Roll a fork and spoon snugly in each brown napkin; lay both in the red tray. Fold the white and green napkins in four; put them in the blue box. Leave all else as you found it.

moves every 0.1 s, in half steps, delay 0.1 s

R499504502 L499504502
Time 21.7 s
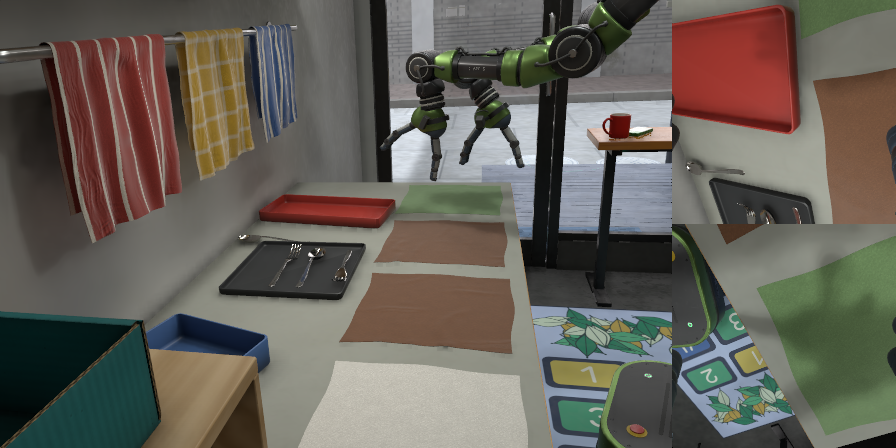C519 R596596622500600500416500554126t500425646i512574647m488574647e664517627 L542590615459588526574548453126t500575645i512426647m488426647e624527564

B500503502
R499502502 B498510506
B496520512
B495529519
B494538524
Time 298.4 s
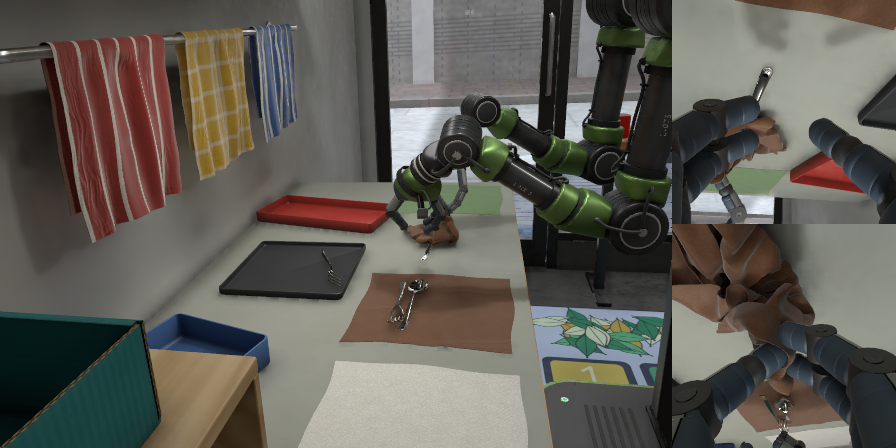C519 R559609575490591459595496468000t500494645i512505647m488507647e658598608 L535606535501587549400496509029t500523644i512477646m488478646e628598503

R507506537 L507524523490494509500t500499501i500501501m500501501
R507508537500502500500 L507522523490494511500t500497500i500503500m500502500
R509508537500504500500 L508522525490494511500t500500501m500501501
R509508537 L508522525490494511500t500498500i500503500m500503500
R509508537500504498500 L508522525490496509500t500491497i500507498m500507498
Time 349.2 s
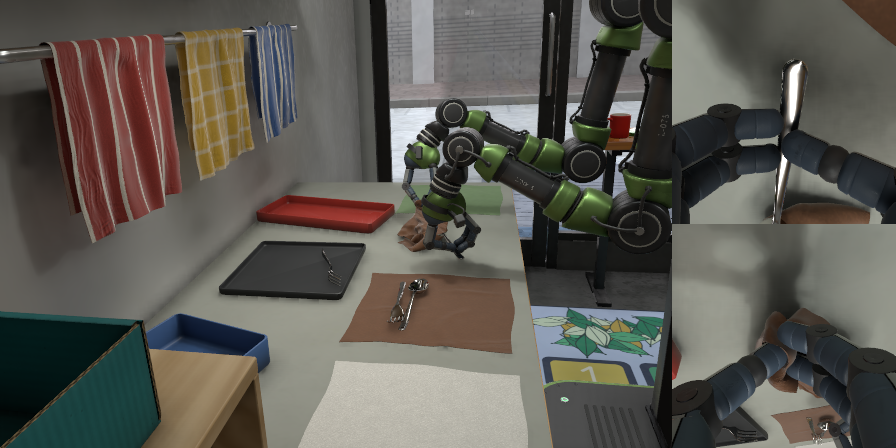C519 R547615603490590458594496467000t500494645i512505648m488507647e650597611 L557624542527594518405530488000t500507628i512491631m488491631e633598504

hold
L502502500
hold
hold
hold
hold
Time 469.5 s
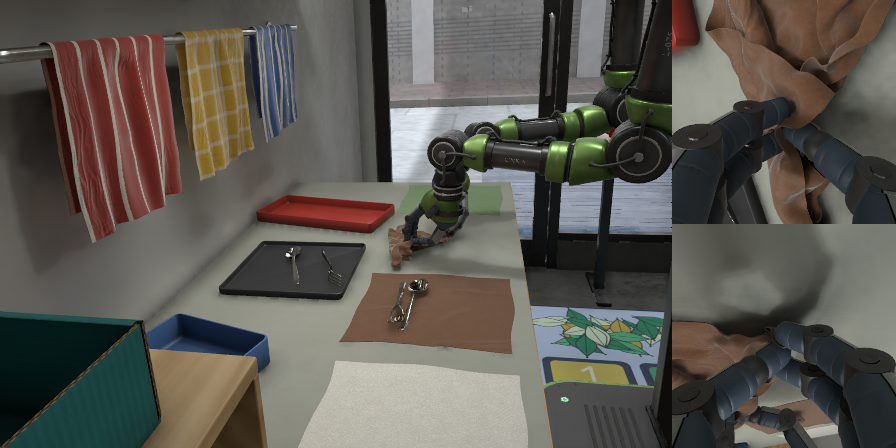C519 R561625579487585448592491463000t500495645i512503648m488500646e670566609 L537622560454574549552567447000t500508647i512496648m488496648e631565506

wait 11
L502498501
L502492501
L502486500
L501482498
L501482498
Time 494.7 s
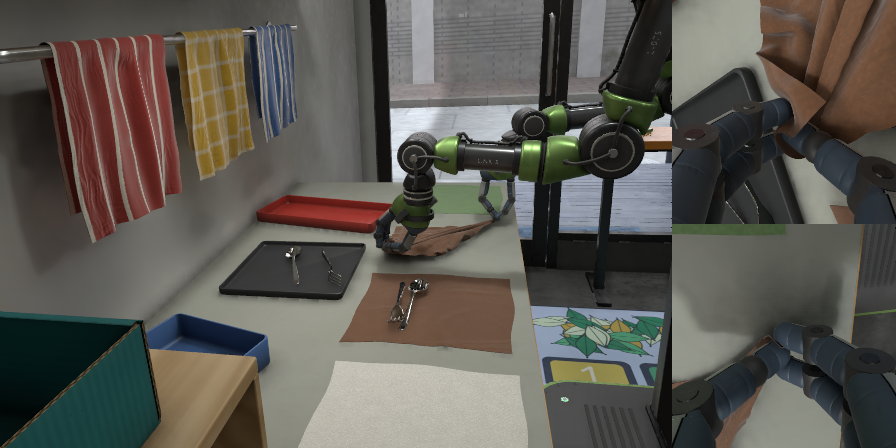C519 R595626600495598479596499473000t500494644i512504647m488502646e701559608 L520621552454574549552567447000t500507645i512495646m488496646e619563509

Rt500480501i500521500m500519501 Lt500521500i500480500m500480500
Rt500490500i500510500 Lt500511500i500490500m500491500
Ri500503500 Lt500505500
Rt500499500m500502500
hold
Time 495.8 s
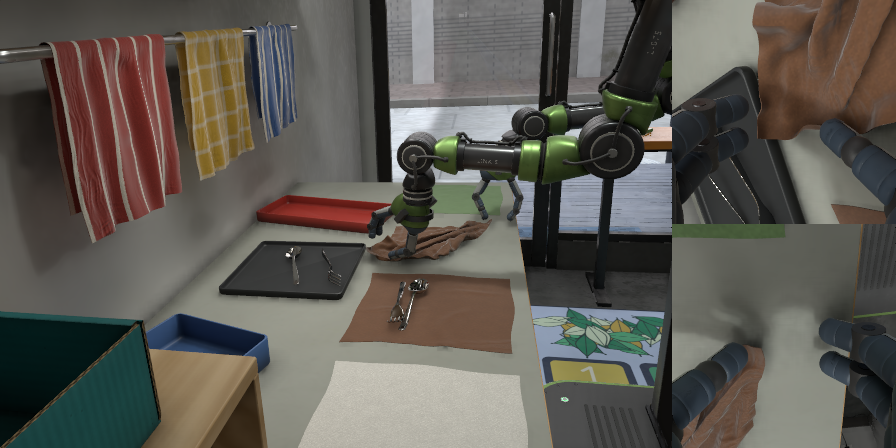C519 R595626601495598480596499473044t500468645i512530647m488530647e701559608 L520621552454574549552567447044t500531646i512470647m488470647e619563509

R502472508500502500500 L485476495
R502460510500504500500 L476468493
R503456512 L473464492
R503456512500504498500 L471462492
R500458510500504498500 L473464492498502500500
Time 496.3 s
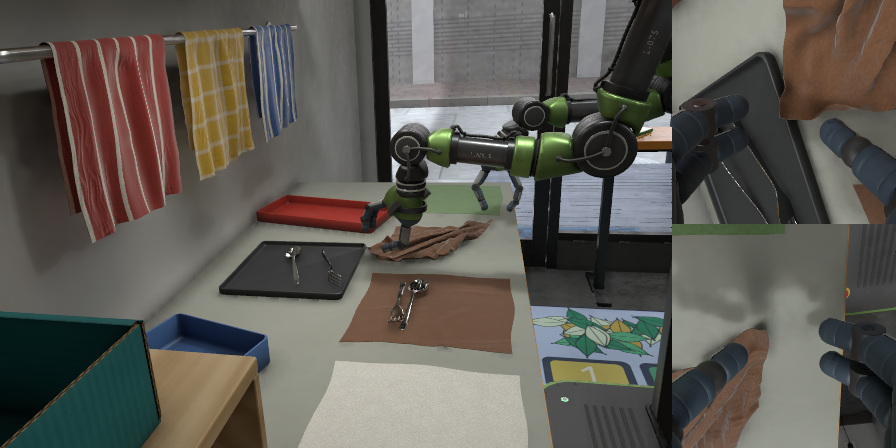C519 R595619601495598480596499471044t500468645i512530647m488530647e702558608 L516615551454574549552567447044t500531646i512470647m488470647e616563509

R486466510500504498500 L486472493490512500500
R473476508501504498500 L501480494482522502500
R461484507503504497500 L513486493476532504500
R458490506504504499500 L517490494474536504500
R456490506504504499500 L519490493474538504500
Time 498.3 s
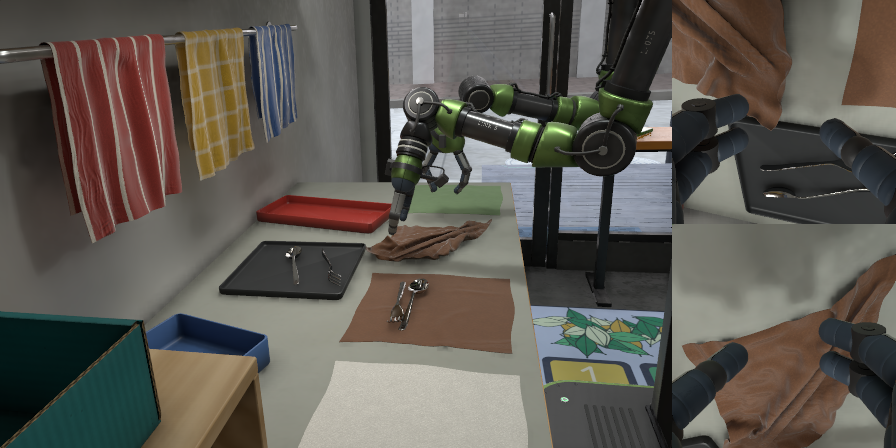C519 R563607605498600490591498458044t500468645i512530647m488530647e667566609 L526606543482596523468516407044t500531646i512470647m488470647e618563512

R466510502504506499500 L533506500492544500500
R466512502504506499500 L531506501492544502500
R466512502504506499500 L531508501494544501500
R464510502504506499500 L531508503494544499500
R466510502504506499500 L533508502494544499500
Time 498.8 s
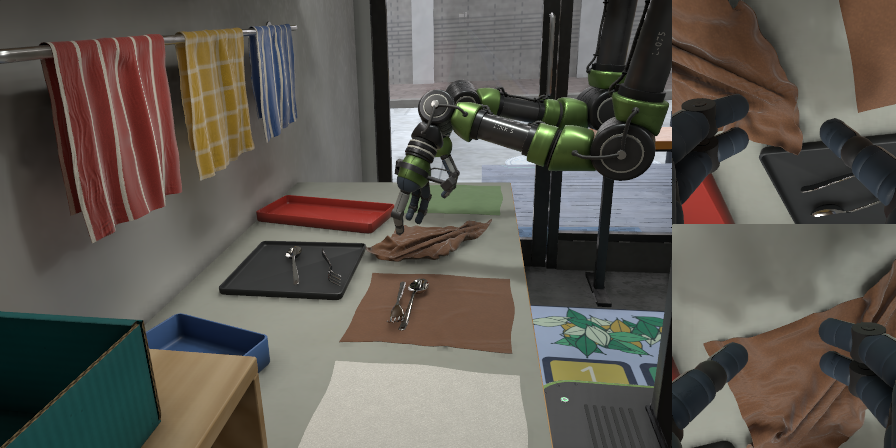C519 R555609605498600493589498454044t500468645i512530647m488530647e659566609 L532607543489597523440512421044t500531646i512470647m488470647e625565509

R466510502504506499500 L531506503492544500500
R466512502504508499500 L533508502494544499500
R464510502 L531508503494544499500
R466512502504508499500 L531508501494544499500
R466510502504506499500 L531508501492544500500
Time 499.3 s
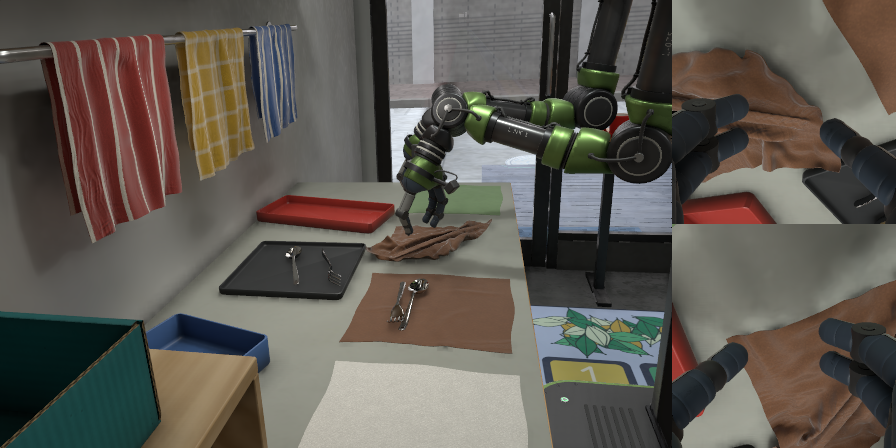C519 R547611605499600496587499450044t500468645i512530647m488530647e650565608 L539608543497598520418509444044t500531646i512470647m488470647e631565506

R466512502504506499500 L531506503492544500500
R466510502504506499500 L533508502494544499500
R466510502504508501500 L531506503494544501500
R468510503 L531508501494542501500
R476508502502504500500 L523506503496530501500
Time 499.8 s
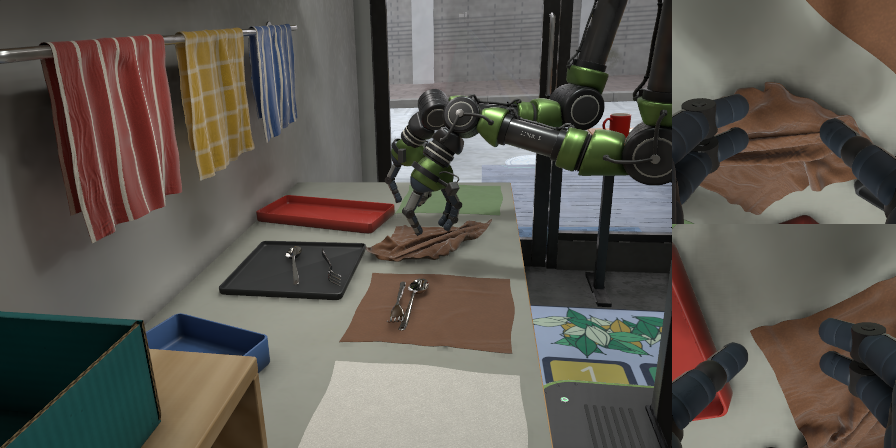C519 R539613605500600499584500446044t500468645i512530647m488530647e642563607 L545609543502599515404506472044t500531646i512470647m488470647e637566503

R488504503502502500500
hold
hold
L502500501
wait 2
R502502501
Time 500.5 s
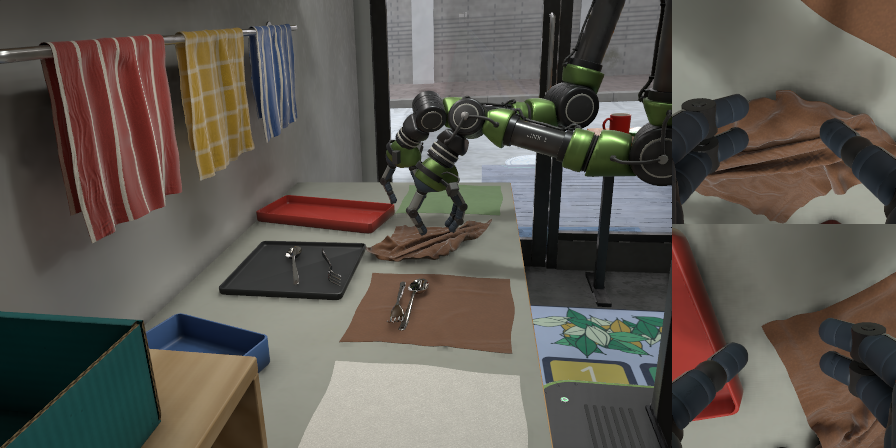C519 R537613605500600500583500445044t500468645i512530647m488530647e639562606 L547610543503599514402506481044t500531646i512470647m488470647e639566502

hold
R502502500
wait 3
R506514492 L503518514494510501500
R508526484 L506534525488520503500
R511536477 L508546533487526505500
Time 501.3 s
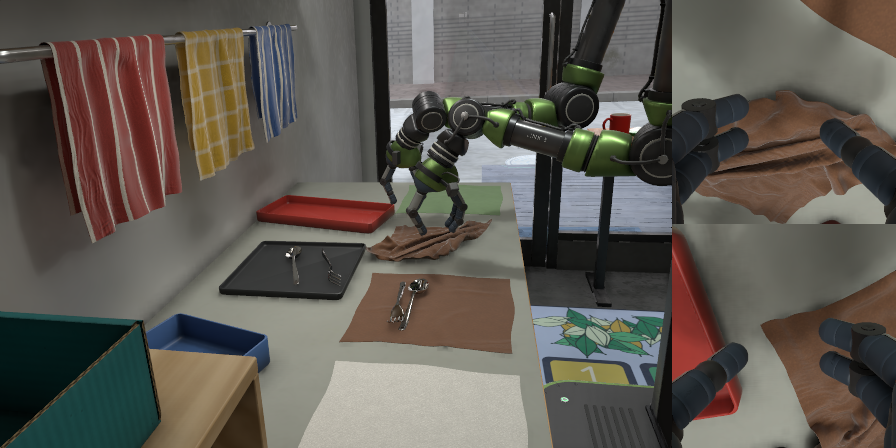C519 R537614604500600500583500445044t500468645i512530647m488530647e639562606 L547610543503599513402506482044t500531646i512470647m488470647e639566502

R512538474 L508550535485528506500
R512538473 L510550535485530506500
R512538473 L510550535485528506500
R508532480 L508542525491520504500
R506526490 L504534516
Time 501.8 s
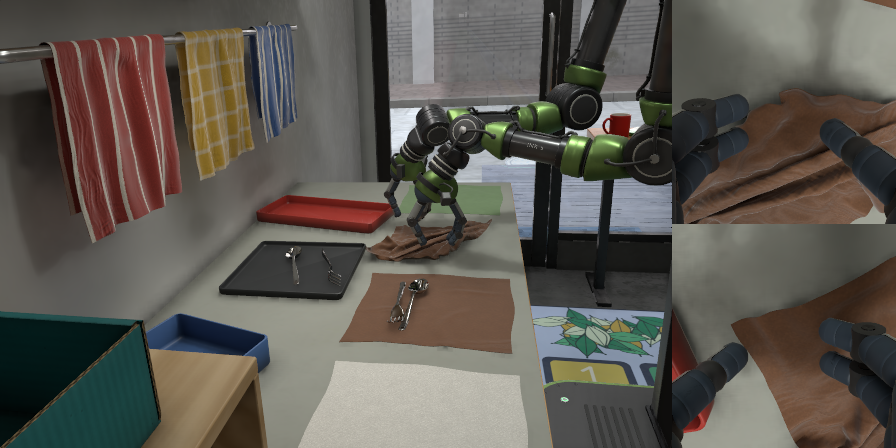C519 R539621599500600500583500445044t500468645i512530647m488530647e640562605 L548619549502600503400502500044t500531646i512470647m488470647e638566503

R505522495 L502526508
R504520499 L503524503500502500500
R504520499 L502522501
R502518500 L502522501
L502516501
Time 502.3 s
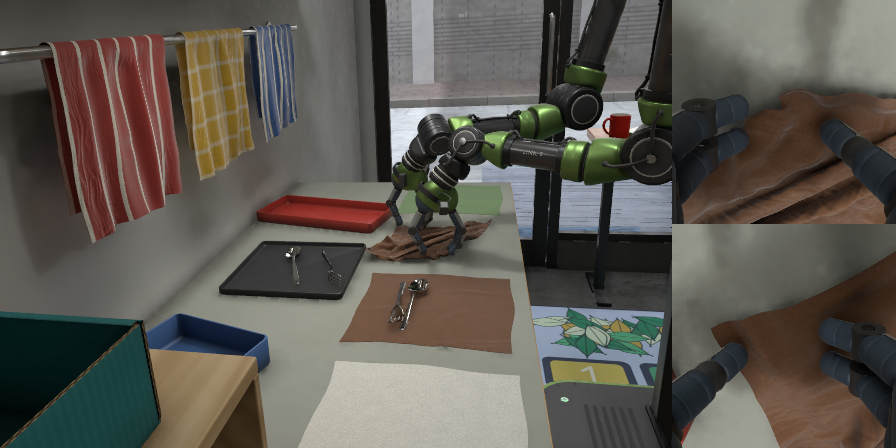C519 R540626597500600500583500445044t500468645i512530647m488530647e640562605 L549626551500600500400500507044t500531646i512470647m488470647e637566503

R502508501
hold
hold
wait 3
Lt500495500i500505500m500505500
Ri500501500 L500504502
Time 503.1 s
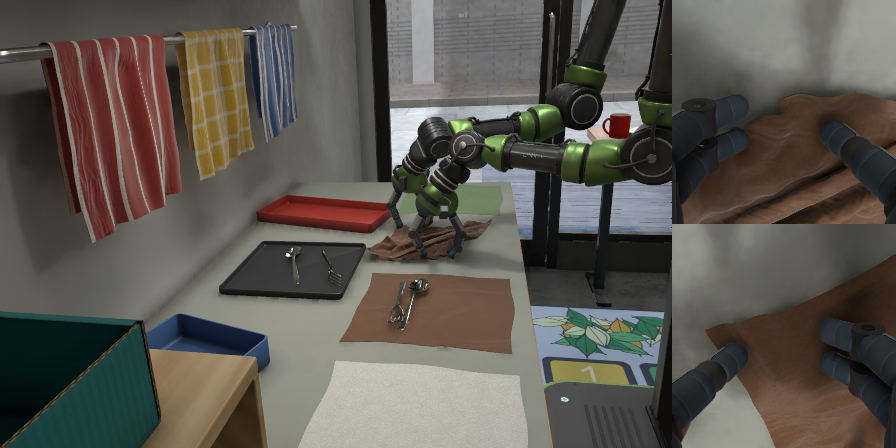C519 R540628597500600500583500445044t500468645i512530647m488530647e640562605 L549627551500600500400500507044t500531645i512470647m488470647e637566503

L499504502i500505500
L499504502t500495500i500505500m500505500
L499504502t500495500i500505500m500505500
Lt500495500i500505500m500505500
L500504502t500495500i500505500m500505500
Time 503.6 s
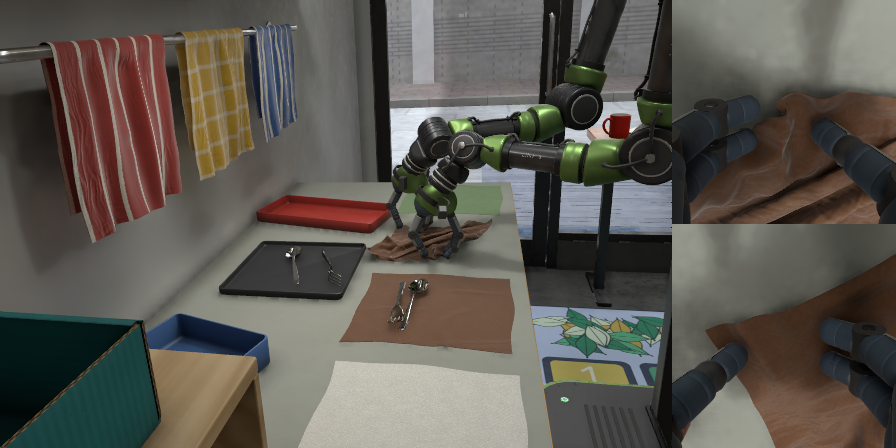C519 R540628597500600500583500445045t500468645i512530647m488530647e640562605 L548627551500600500400500507031t500525646i512478647m488477647e637566503

L500504502t500495500i500505500m500505500
L499504502t500495500i500505500m500505500
Lt500495500i500505500m500505500
L499504502t500495500i500505500m500505500
Lt500494500i500505500m500505500
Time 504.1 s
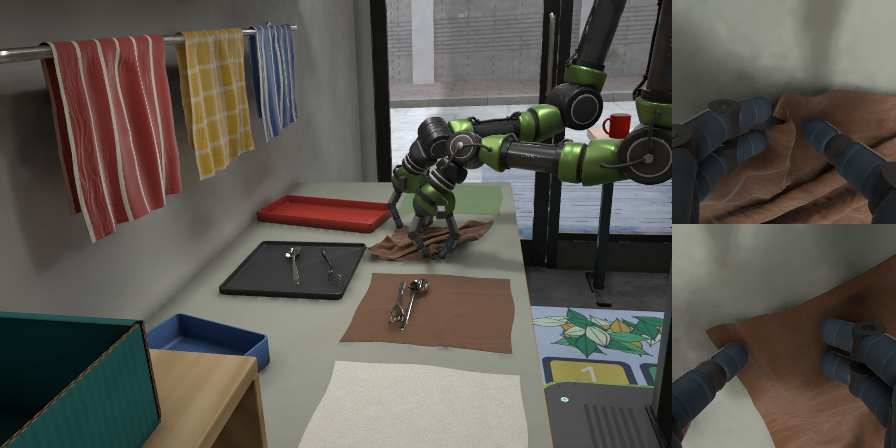C519 R540628597500600500583500445045t500468645i512530647m488530647e640562605 L547627551500600500400500507019t500520646i512484647m488483647e636566504

L500504502t500494500i500505500m500505500
L500504502t500494500i500505500m500505500
Lt500494500i500506500m500505500
Rm500501499 L500506502t500494500i500506500m500506500
Ri500501499 Lt500494500i500506500m500506500
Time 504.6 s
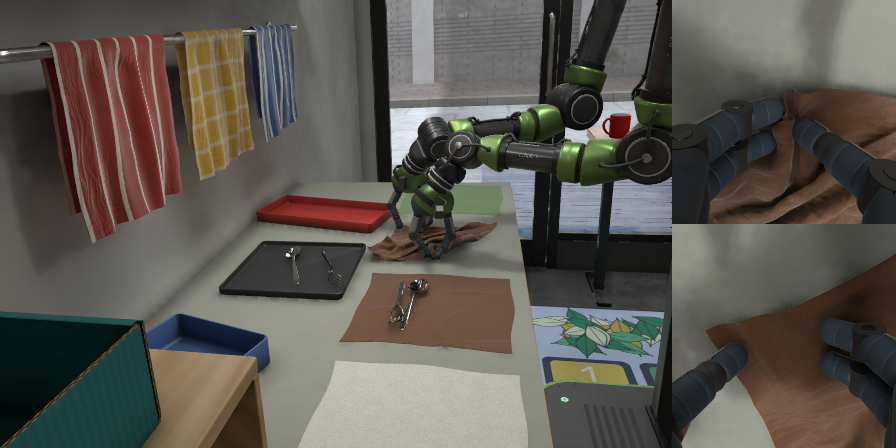C519 R540628597500600500583500445045t500468645i512530647m488530647e640562604 L546627551500600500400500507005t500513646i512491647m488489647e636566504

L502506501t500498499i500506499m500506499
Rm500500501 Li500507499m500507499
Rt500501500i500500501 L504506501i500508499m500507499
Rt500503499i500499500m500499500 L506500501
Rt500506499i500496500m500496499 L508494498t500495498i500505497m500503498
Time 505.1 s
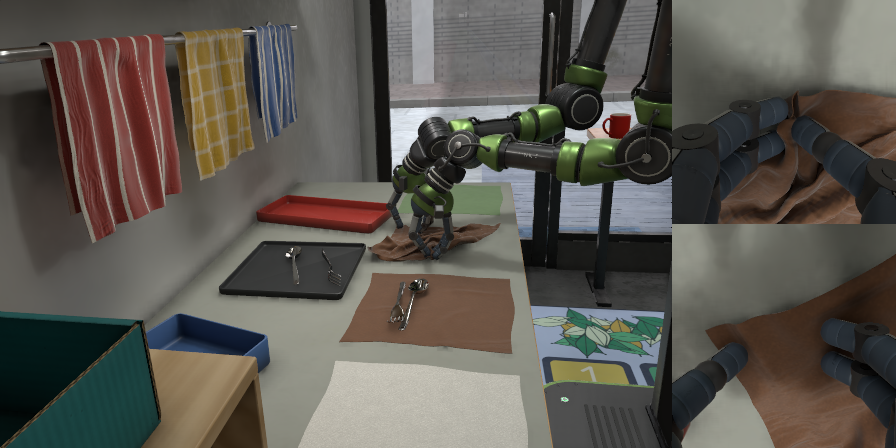C519 R540628597500600500583500445045t500469645i512531646m488530647e640562604 L546627551500600500400500507001t500513646i512494648m488495647e635566504

Rt500506499i500495499 L510488498t500488495i500510495m500507496
Ri500497500 L512484497t500482492i500514492m500511494
Rt500502500i500498500 L514482499t500482492i500514493m500512494
L512482499
Rt500500501m500500501 L508488500
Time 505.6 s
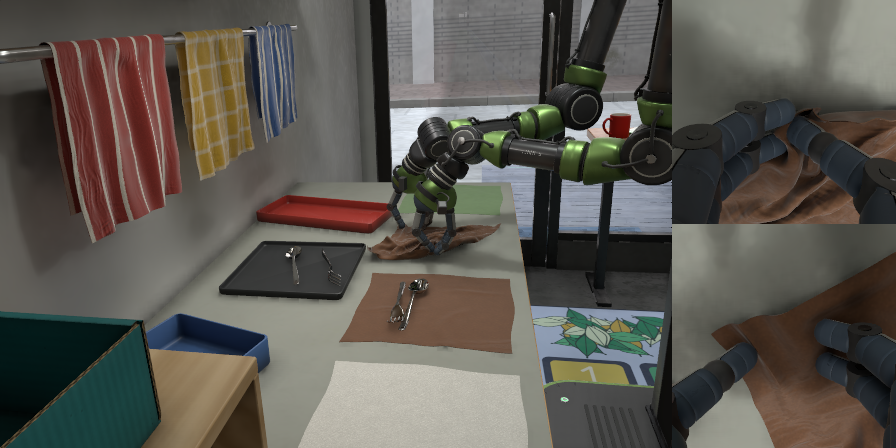C519 R540628597500600500583500445035t500475644i512527646m488527646e640562605 L548624550500600500400500507000t500510645i512498646m488496646e637566503

Rt500499501
hold
Rm500499500
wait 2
R503502503 L513500495500502500500
Rt500499500i500500501m500501500 L524500490
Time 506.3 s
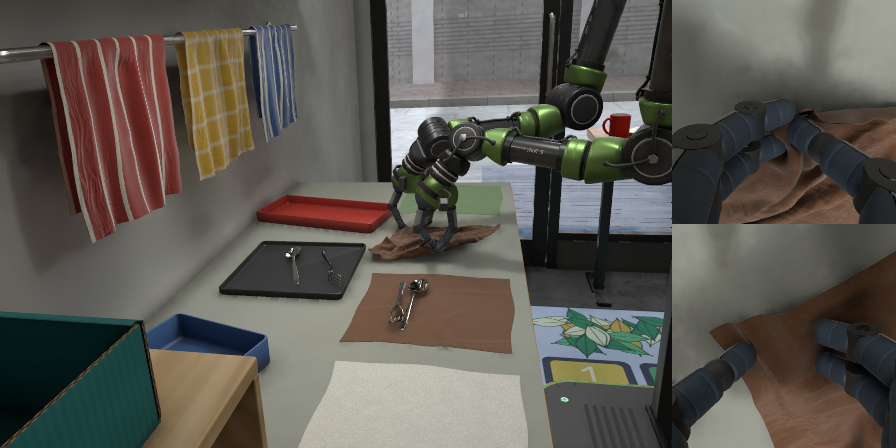C519 R540628597500600500583500445036t500474645i512527646m488527646e640562605 L548623550500600500400500507000t500509645i512498646m488496646e637566503

R501500506t500497500i500501501 L531500484500504500500
R501500506 L533500484500506500500
R502502508i500501500 L535500482
Ri500501500 L535500482498506500500
R503502505 L535500482
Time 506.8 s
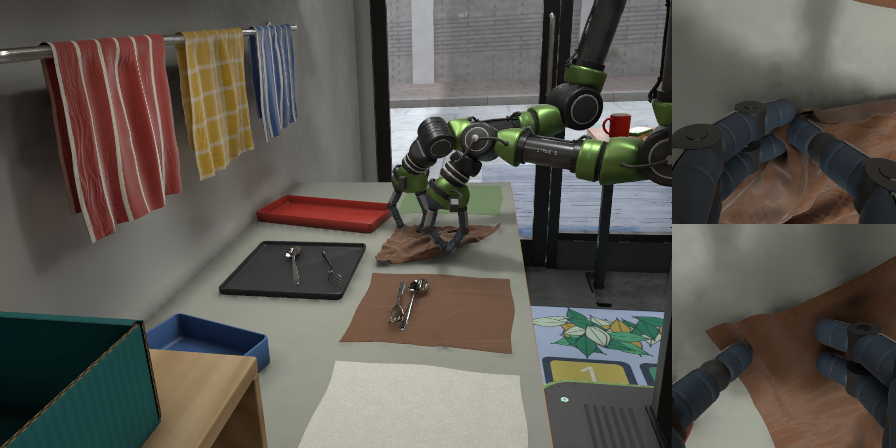C519 R540628597500600500583500445039t500471645i512527647m488528646e640562605 L554623546500600500401500510000t500509645i512498646m488496646e643566499

R503502505 L533500484500506500500
R504502507 L535500483
L535500483500504500500
R501502506 L535500482500504500500
R501502506 L533500484500506500500
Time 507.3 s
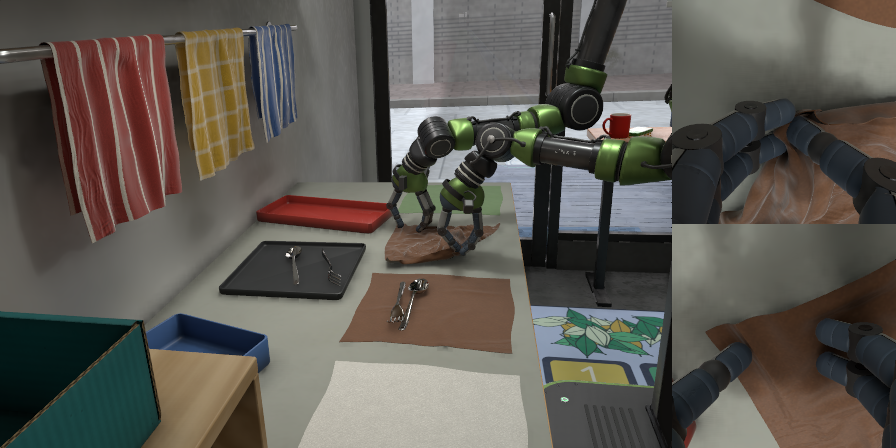C519 R540628598500600500583500445040t500471645i512528647m488528646e640562605 L561622542500600500401500513000t500509645i512498646m488496646e650565494

R502502508 L531502484
R502502508 L530504489
R502502508 L529506491
R502502508 L527506494
R504502507 L527506494
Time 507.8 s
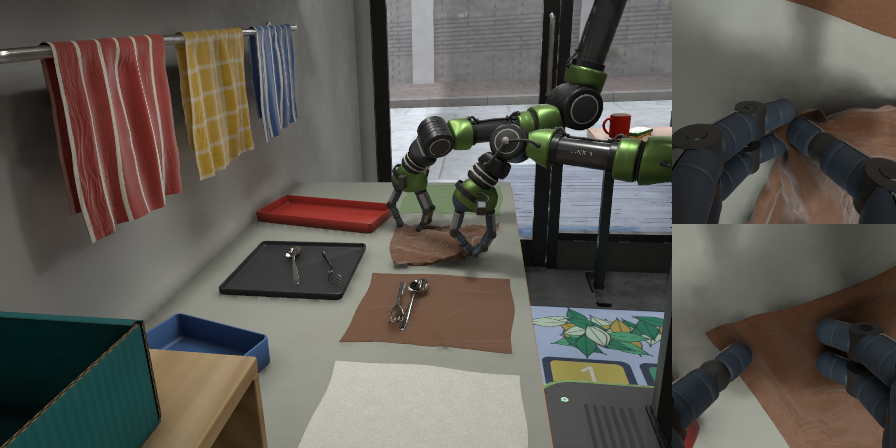C519 R540628599500600500583500445040t500471645i512528647m488528646e640562605 L566623539500600500401500516000t500509645i512498646m488496646e655564490

R504502507 L527506494
R504502507 L527506494
R502502508 L527506494
R502502508 L527506494
R502502508 L527506492
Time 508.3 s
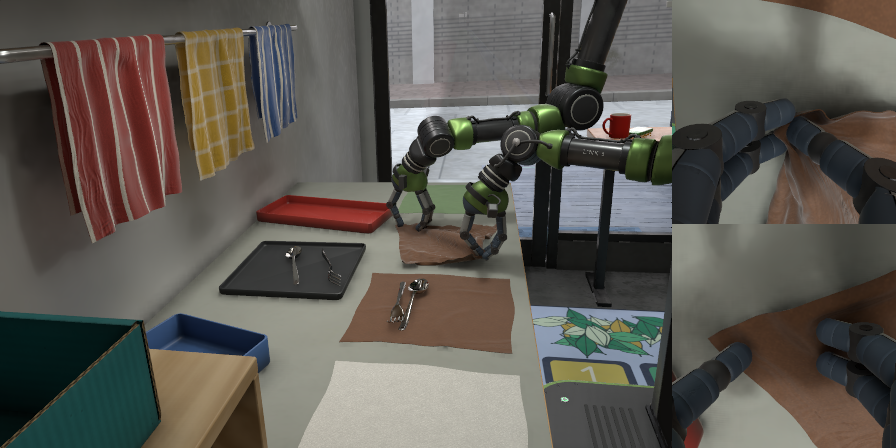C519 R540628600500600500583500445040t500471645i512528647m488528646e640562605 L572624537500600500401500516000t500509645i512498646m488496646e659562487

R502502508 L527506494
L527506494
R503502505
hold
L506502501
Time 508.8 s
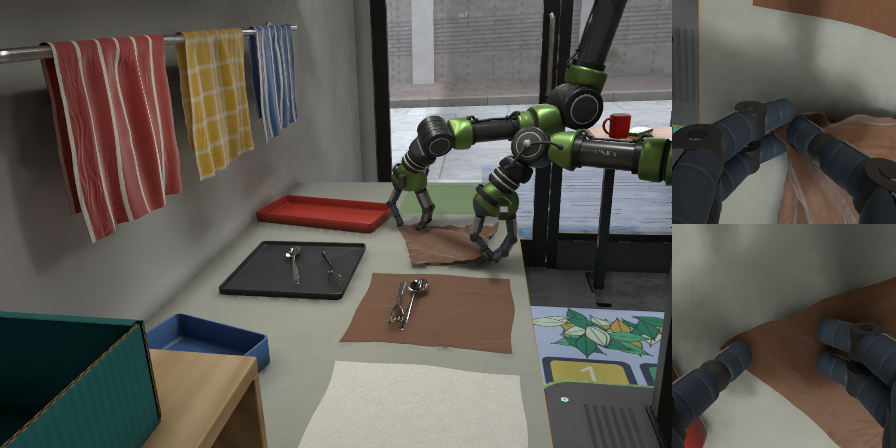C519 R540628601500600500583500445040t500471645i512529647m488528646e640562606 L576625535500600500401500516000t500509645i512498646m488496646e663561483

hold
Ri500499499
hold
R502490500498498500500t500502500i500498500m500499500
R502472491496496501500t500505499i500496500m500496500
R503452485492494502500t500510498i500493499m500492499
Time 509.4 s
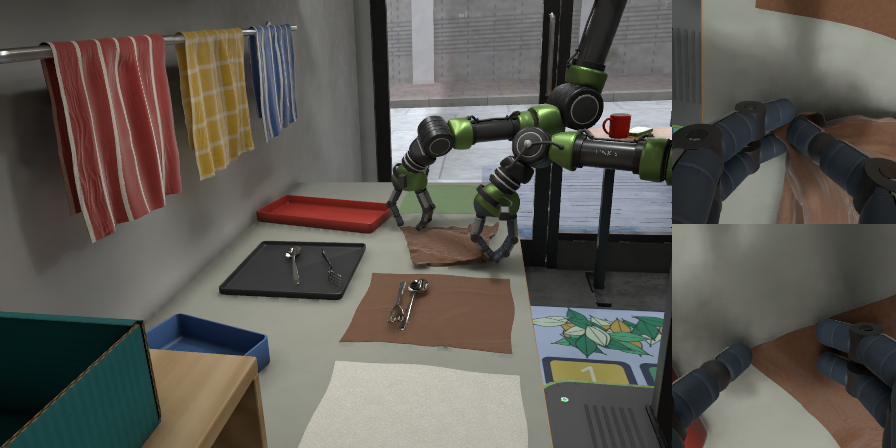C519 R540627601500600500584500445039t500471645i512528646m488528646e641562606 L576625535500600500401500516000t500509645i512498646m488496646e663561483

R504442481490492502500t500514496i500489498m500489498
R503450470490490502500t500500501i500499500m500499500
R499468451489488505500t500495502i500502501
R496486431487486505500t500494503i500503502m500503502
R495496419485486508500i500501501m500501501
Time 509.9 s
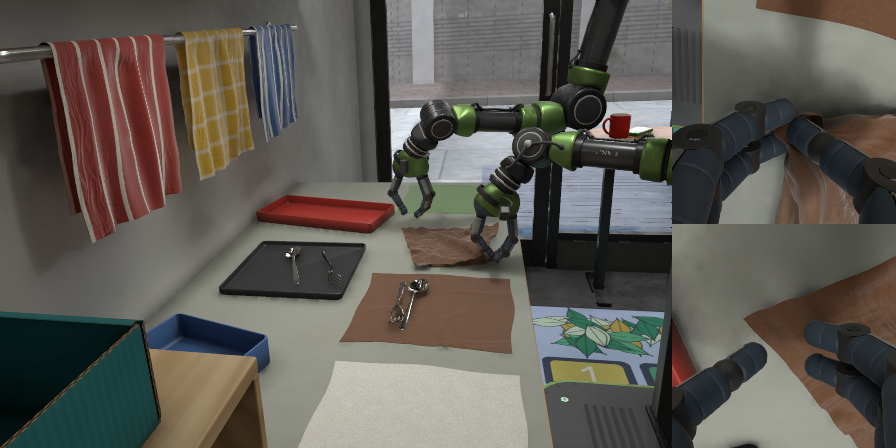C519 R540618595498600494587498450026t500479645i512522646m488521646e643563606 L576625535500600500401500516000t500509645i512498646m488496646e663561483

R494498415483486508500t500501500
R494498415483486508500t500506498i500496499m500496499
R494498415483486506500t500503499i500498499m500498499
R494498415483486506500t500507498i500495498m500495498
R496500415483486506500t500499500i500500501m500500501
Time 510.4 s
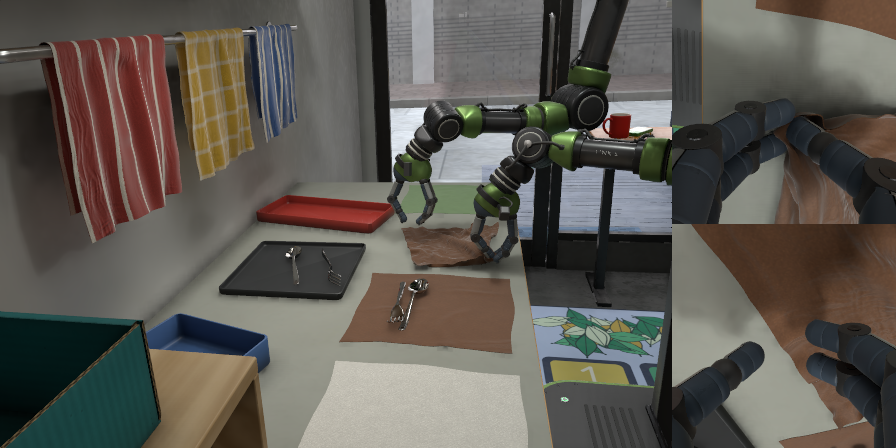C519 R538617578494598483591498459024t500480645i512521646m488521646e642563603 L576625535500600500401500516000t500509645i512498646m488496646e663561483

R496500415483484508500t500503499i500497499m500497499
R496500415483484508500t500500501i500499501m500499501
R494498415483486508500i500499500m500499500
R495498417485486508500t500504499i500497499m500496499
R495500417485486508500t500500501i500499501m500499501
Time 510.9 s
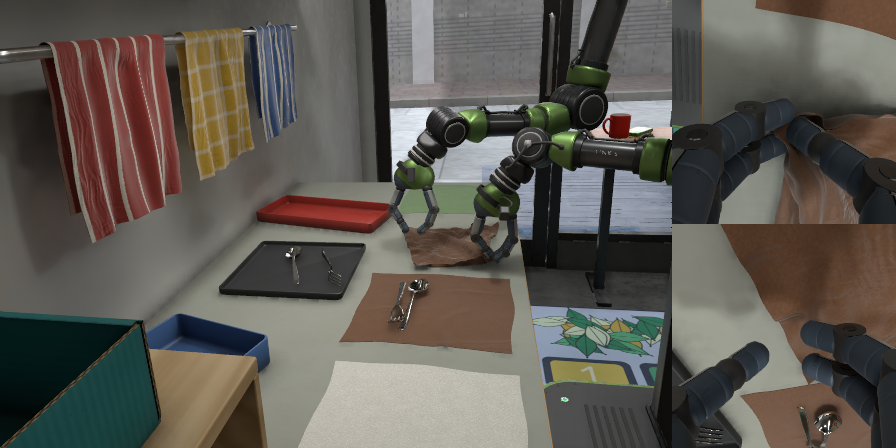C519 R536616559492596472595499469020t500482645i512519646m488518646e640562601 L576625535500600500401500516000t500509645i512498646m488496646e663561483

R495504425487488505500t500504499i500496499m500496499
R495510444t500500501i500499501m500499501
R497514460t500502499i500498499m500498499
R497520470t500507497i500494498m500494498
R497518478t500500501i500499500m500499500
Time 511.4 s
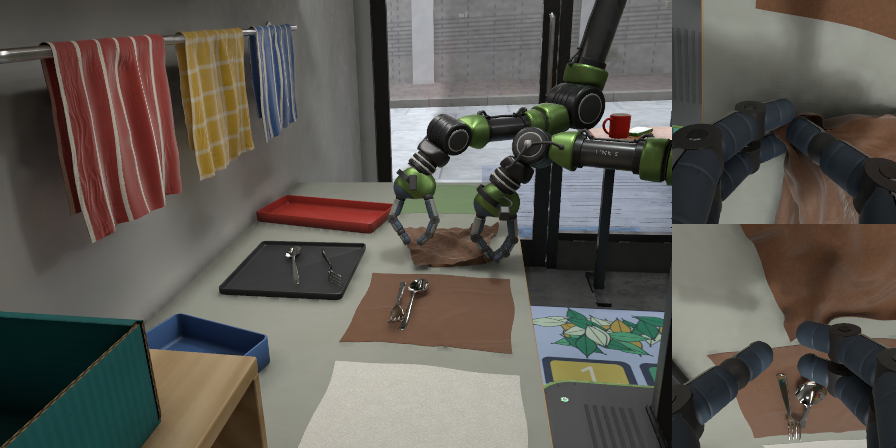C519 R535617545491593464597500476015t500484645i512516646m488515646e637561597 L576625535500600500401500516000t500509645i512498646m488496646e663561483

Rt500504499i500497499m500497499
Rt500496503i500502502m500503502
Rt500497501
hold
hold
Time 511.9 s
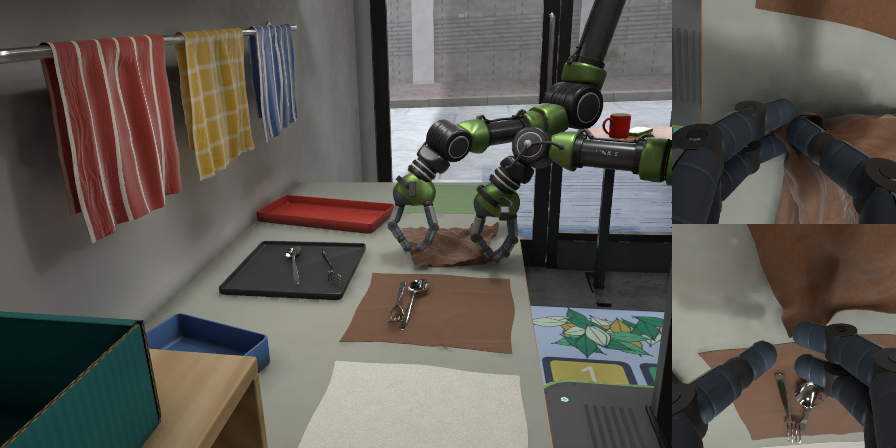C519 R534620541491593464597500476012t500486645i512515646m488514646e636560596 L576625535500600500401500516000t500509645i512498646m488496646e663561483

R501508498
R501514494
R502520489
R502520489
R502522489
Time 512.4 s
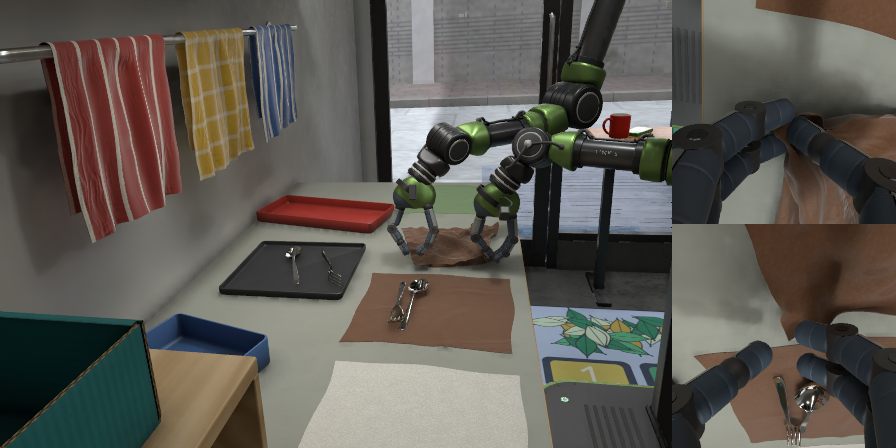C519 R534621540491593464597500476014t500484645i512515647m488515647e635560595 L576625535500600500401500516000t500509645i512498646m488496646e663561483

R500520490
R499522488
R500520490
R497516495 L505502503
R490508500
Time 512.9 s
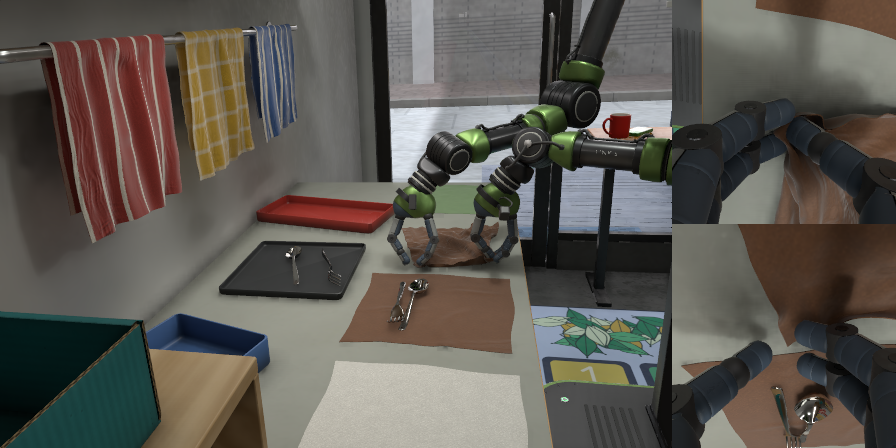C519 R534626538491593464597500476014t500484645i512515647m488515647e633559593 L576625535500600500401500516000t500509645i512498646m488496646e663561483

R484504504 L507502503
R481504505
R481504507 L505504503
R479504507i500497500 L505504503
R479504507i500496499 L507504503
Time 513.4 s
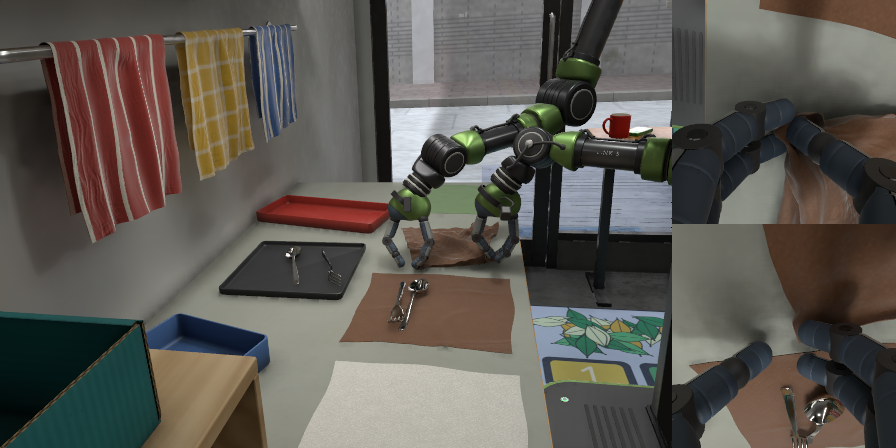C519 R530626537492593464597499476016t500484645i512518647m488515647e630557592 L577625535500600500401500516000t500509645i512498646m488496646e663561483

R479504507
R481504508i500495499 L506502501
R481504508i500495499
R481502508 L504504501
R481502508 L505504503
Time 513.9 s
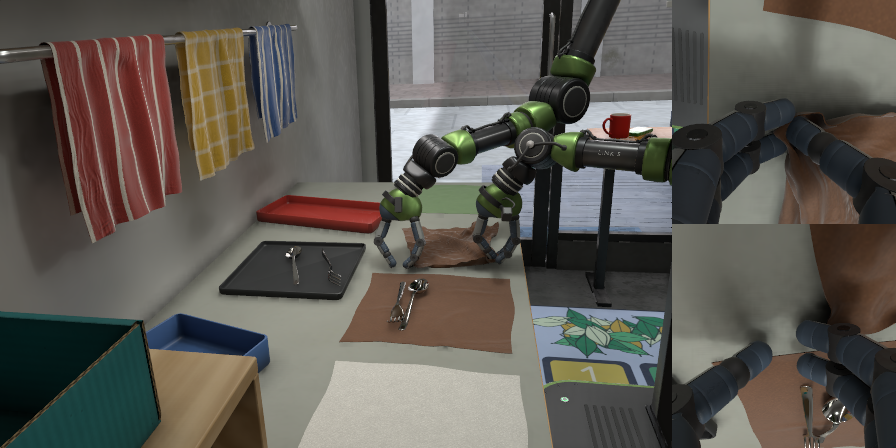C519 R526627538492593464597499476015t500484645i512516647m488515647e625555591 L578625534500600500401500516000t500509645i512498646m488496646e664560482

R481502507i500496500 L507504503
R481502507
R483502506 L507502503
R483502508
R487502507 L505502503
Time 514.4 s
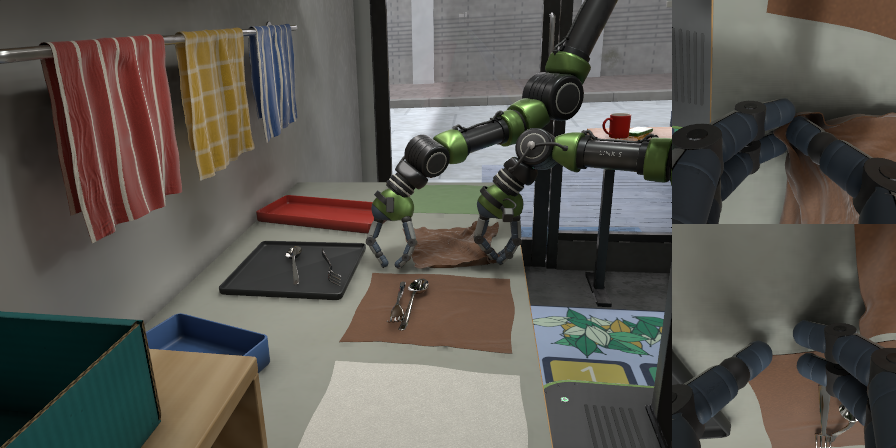C519 R522626539492593464597499476014t500484645i512514647m488515647e621553590 L578625534500600500401500516000t500509645i512498646m488496646e664560482

Ri500498499
hold
Ri500499499
hold
hold
R507490511502500501500t500498500i500502500m500502500 Lt500486494i500511495m500511495
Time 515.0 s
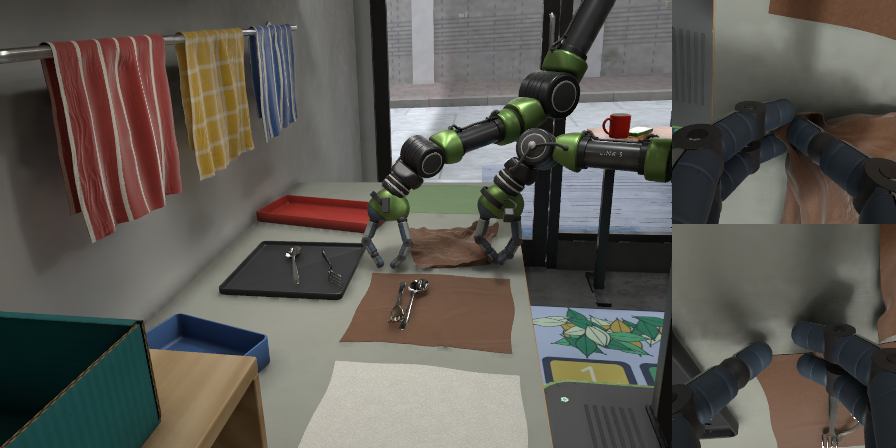C519 R520627539491593464597500476013t500484645i512513646m488515647e620552590 L578625534500600500401500516000t500509645i512498646m488496646e664560482

R508476519504500501500t500497501i500505501m500503500 L505500503t500492497i500503498m500504498
R510466524506500499500 Lt500501500i500493500m500494500
R511462528508500498500t500496500i500505501m500504500 L507498503t500502500i500492500m500493500
R513462528508500498500 Lt500508501i500487500m500489500
R514464532508500498500t500497500i500503500m500503500 L505496503t500506501i500491500m500493500
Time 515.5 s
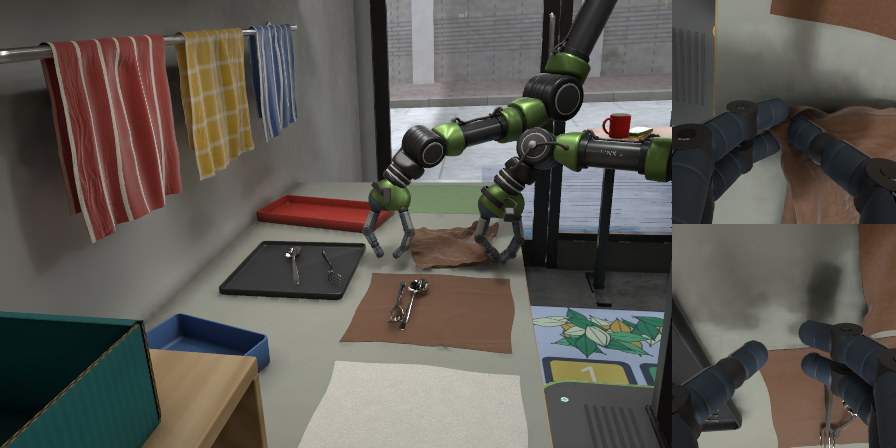C519 R521621543492594467597500476021t500480646i512518647m488519647e622554592 L579625534500600500401500516002t500511645i512492646m488491646e664560482

R523472552512498497500t500497500i500504500m500503500 L503488503498496500500t500508500i500491500m500492500
R530482575514498497500t500496500i500504500m500504500 L499476504498490500500t500503500i500496500m500496500
R539490594516498496500t500496500i500504500m500504500 L497468505500488500500t500505500i500494500m500495500
R540494601518498496500t500497500i500503500 L497464503500486500500t500504500m500496500
R543496603518498496500t500496500i500504500m500504500 L497462503500486500500t500506500i500494500m500495500
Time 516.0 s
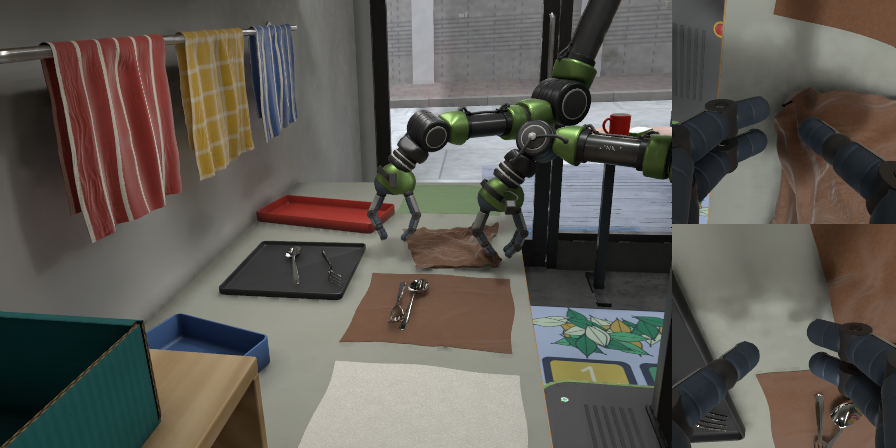C519 R526617556494597476597501477031t500475646i512523647m488523647e629557596 L578621534500600500401500511020t500519646i512482646m488482647e664560482

R540496601518498496500i500504500 L493464504500484500500t500504500i500497500
R537500588516498496500t500497500i500504500m500504500 L475476508500478500500t500504500i500496500m500496500
R531504571514496497500t500497500i500503500m500503500 L457490510498472500500t500504500i500496500m500496500
R526506560512496497500i500503500m500503500 L442500514498468500500
R525508554512496497500t500497500i500503500m500503500 L436502515500466500500t500503500i500496500m500496500
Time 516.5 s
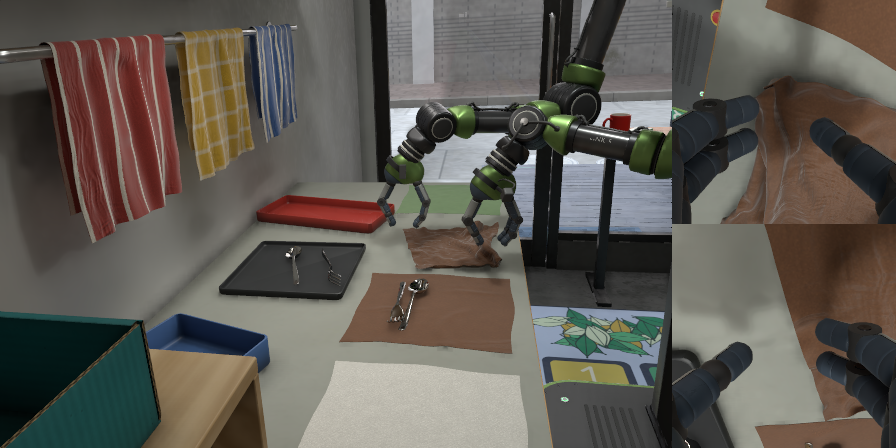C519 R534616574496599487598501479040t500471646i512528647m488528647e637561602 L573615535500600500400500496033t500526646i512476646m488476647e660562485

R525506552512498497500 L434504516500464500500i500498500
R525508552512496497500t500497500i500503500m500503500 L436504515500464500500t500503500i500497500m500497500
R525506552512496497500 L436504515498464500500
R525506552510496498500t500497500i500502500m500503500 L435504513498464500500t500503500i500497500m500497500
R525508552510496498500t500498500 L433504514498464500500
